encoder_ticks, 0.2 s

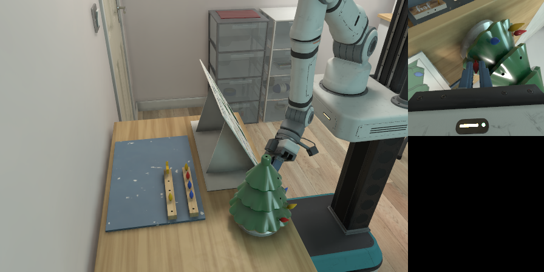R joints -36 51 140 -7 -63 49, 434 301 872, 57 55 -61, -11 78 61, 11. Torso joints 586. Base. Camera 732 964 1494, -14 -82 -56, -99 17 0
1640,2627,3636,1965,1332,2603,11,586,0,0,2048

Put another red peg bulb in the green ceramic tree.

1639,2632,3630,1966,1332,2603,0,586,0,0,2048
